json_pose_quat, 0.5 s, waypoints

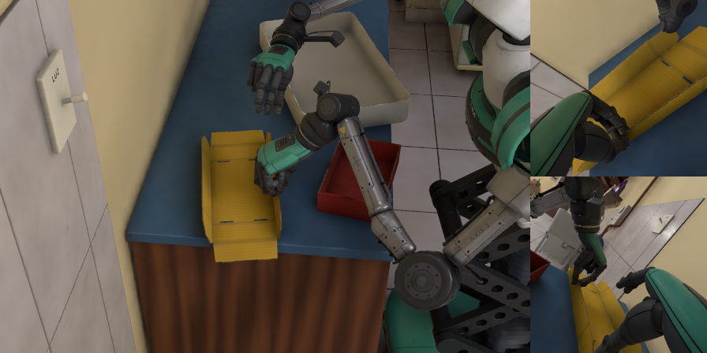R 523 -130 108, 22 55 -81, 30 75 59, 89, tips 15 -5 124, 23 99 126, 6 99 125, -10 40 66, -22 39 60. L 518 39 43, 2 0 -100, -100 -1 -2, 0, tips 15 -40 124, 24 -52 125, 6 -52 125, -10 -40 63, -21 -39 57. Base. Camera 554 1113 981, -1 -76 -65, -100 2 -1
{"right": {"position": [0.523, -0.130, 0.108], "rotation": [0.057, 0.177, 0.933, 0.307], "gripper": 0.089, "thumb": [0.015, -0.005, 0.124], "index": [0.023, 0.099, 0.126], "middle": [0.006, 0.099, 0.125], "ring": [-0.010, 0.040, 0.066], "little": [-0.022, 0.039, 0.060]}, "left": {"position": [0.518, 0.039, 0.043], "rotation": [0.006, -0.710, 0.704, -0.005], "gripper": 0.000, "thumb": [0.015, -0.040, 0.124], "index": [0.024, -0.052, 0.125], "middle": [0.006, -0.052, 0.125], "ring": [-0.010, -0.040, 0.063], "little": [-0.021, -0.039, 0.057]}, "base": [0.000, 0.000, 0.000]}

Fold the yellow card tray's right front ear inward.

{"right": {"position": [0.499, -0.122, 0.089], "rotation": [0.059, 0.134, 0.915, 0.376], "gripper": 0.078, "thumb": [0.015, 0.000, 0.125], "index": [0.023, 0.092, 0.126], "middle": [0.006, 0.093, 0.125], "ring": [-0.011, 0.040, 0.066]}, "left": {"position": [0.519, 0.040, 0.018], "rotation": [-0.005, -0.707, 0.707, 0.009], "thumb": [0.017, -0.061, 0.115], "index": [0.021, -0.042, 0.121], "middle": [0.005, -0.041, 0.119], "ring": [-0.010, -0.041, 0.057], "little": [-0.021, -0.041, 0.052]}}
